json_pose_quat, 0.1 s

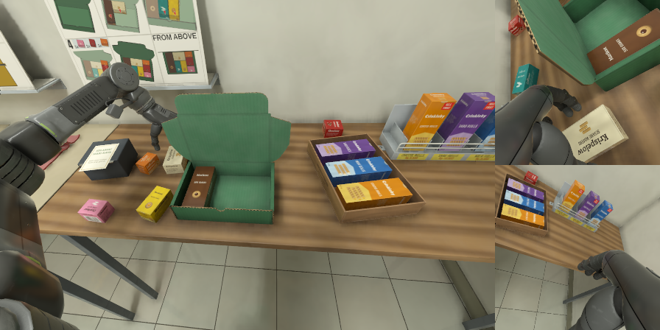R 263 -284 290, 0 0 -100, 100 0 0, 96, tips 15 -12 123, 21 106 124, 4 106 125, -13 107 122, -28 104 102. L 496 491 68, -9 16 -98, -46 87 18, 75, tips 15 -2 124, 24 -92 126, 6 -92 125, -10 -40 66, -21 -39 60. Base. Head 26 36. Camera 151 38 470, 63 35 -70, 43 -90 -7
{"right": {"position": [0.263, -0.284, 0.290], "rotation": [0.000, -0.708, -0.706, 0.000], "gripper": 0.096, "thumb": [0.015, -0.012, 0.123], "index": [0.021, 0.106, 0.124], "middle": [0.004, 0.106, 0.125], "ring": [-0.013, 0.107, 0.122], "little": [-0.028, 0.104, 0.102]}, "left": {"position": [0.496, 0.491, 0.068], "rotation": [0.023, 0.238, -0.967, -0.087], "gripper": 0.075, "thumb": [0.015, -0.002, 0.124], "index": [0.024, -0.092, 0.126], "middle": [0.006, -0.092, 0.125], "ring": [-0.010, -0.040, 0.066], "little": [-0.021, -0.039, 0.060]}, "base": [0.000, 0.000, 0.000], "head": [0.446, 0.629]}

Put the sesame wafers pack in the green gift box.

{"right": {"position": [0.264, -0.283, 0.290]}, "left": {"position": [0.495, 0.492, 0.038], "rotation": [0.023, 0.237, -0.967, -0.087], "ring": [-0.010, -0.040, 0.065]}}
